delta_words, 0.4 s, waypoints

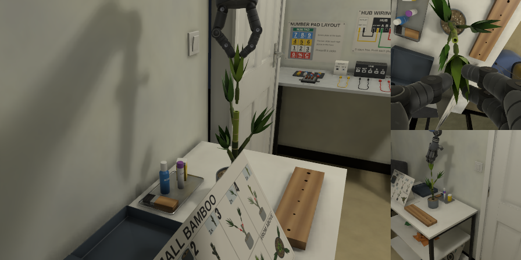R 109 143 890, 2 97 -24, 99 -6 -15, 11, tips 0 -16 176, 15 16 178, -15 19 178. Base. Camera 613, 0 39 92, 100 1 0

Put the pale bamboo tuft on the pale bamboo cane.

R right 1 down 10 away 1 tipaway 0 close 11t500520491i500483493m500484494 B500500500
